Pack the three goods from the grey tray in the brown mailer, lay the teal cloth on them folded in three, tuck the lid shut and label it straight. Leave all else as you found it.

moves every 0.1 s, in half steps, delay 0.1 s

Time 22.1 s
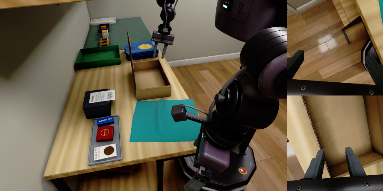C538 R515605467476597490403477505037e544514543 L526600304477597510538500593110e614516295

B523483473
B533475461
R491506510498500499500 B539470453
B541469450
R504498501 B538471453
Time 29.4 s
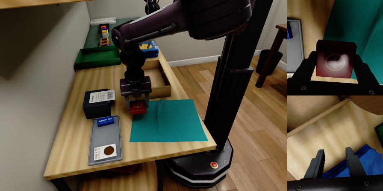C538 R496606506474597495407477527037e542514573 L494615379500600500599500512063e530515323

L561490580e445492533
L545494590e422498553
L530500596e411502570
L521502599501498498500e408502586
L514502601
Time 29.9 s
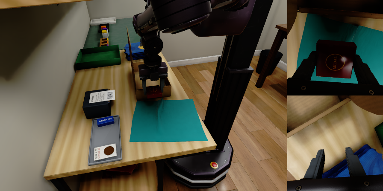C538 R496606506475597495407477527037e542514573 L506614400500600500599500513063e515515334

L506508599
L496512597
L490512589
L490512572
L492508544e483504547
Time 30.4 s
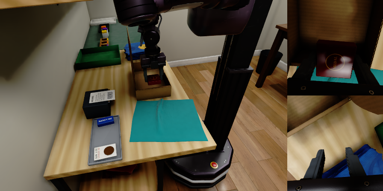C538 R496606506474597495407477527037e542514573 L507616428501600500599499514063e496519361

L499502516
hold
hold
hold
hold
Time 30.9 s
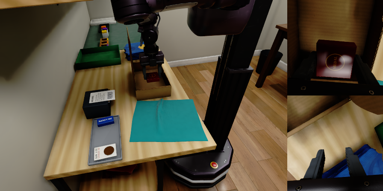C538 R496606506474597495407477527037e542514573 L506618434501600500599500514063e494519368

hold
L501500496
L500500494
hold
hold
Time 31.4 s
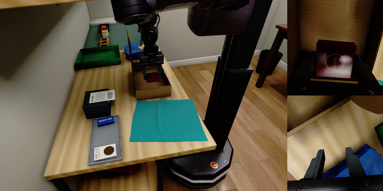C538 R496606506474597495407477527037e542514573 L506618433501600500599499514063e494519367

hold
L502524501
L502552501499500502500
L503564499
L503562499
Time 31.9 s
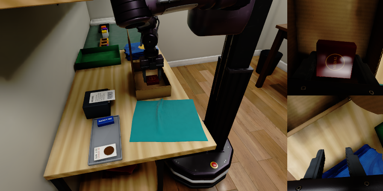C538 R496606506474597495407477527037e542514573 L506626434500600499599500514063e494526369

L503550499
L503534499502500501511
L503516499
L501504496
hold
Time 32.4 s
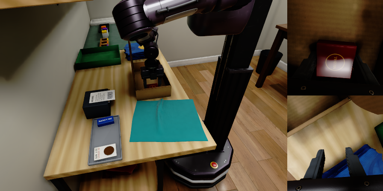C538 R496606506474597495407477527037e542514573 L506636434500600500599500514063e494531370

hold
hold
hold
hold
L503474499
L503446499e497466497
